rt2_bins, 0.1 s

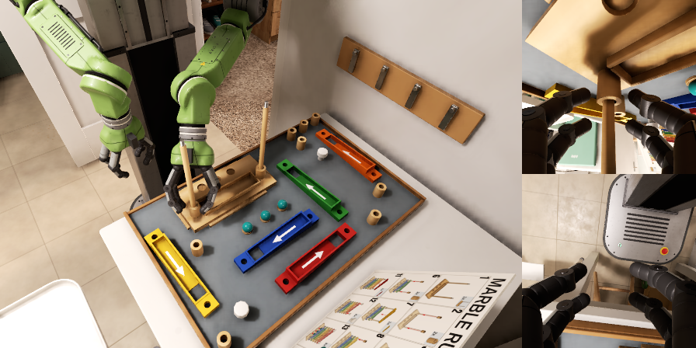R 133 -189 817, -9 -2 -100, -16 99 0, 44, tips 18 -30 147, 18 30 147, -18 30 147, -18 -30 147. L 346 -136 828, 51 -40 -76, 64 77 2, 38, tips 18 27 147, 18 -27 147, -18 -27 147, -18 27 146. Base. Camera 751 -304 1446, -48 44 -76, 62 78 6

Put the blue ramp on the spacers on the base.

0 128 128 128 128 128 128 166 128 128 128 128 128 128 128 128 128 128 128 128 121 134 133 128 128 128 177 128 129 128 128 127 128 128 127 128 128 129 128 128 128 128
